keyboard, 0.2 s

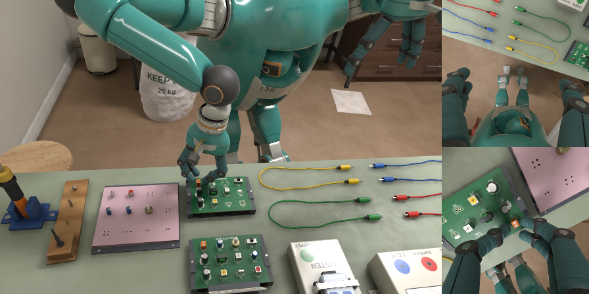R -14 505 449, -12 99 -2, -94 -11 32, 13, tips 0 -16 145, 12 15 147, -12 13 147. L 327 250 536, 0 100 0, -93 0 -37, 126, tips 0 75 145, 12 -74 147, -12 -74 147. Camera 547, 4 68 74, 100 -7 0

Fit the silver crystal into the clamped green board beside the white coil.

R> a2 r9 s1 x1 thumb 0 2 1
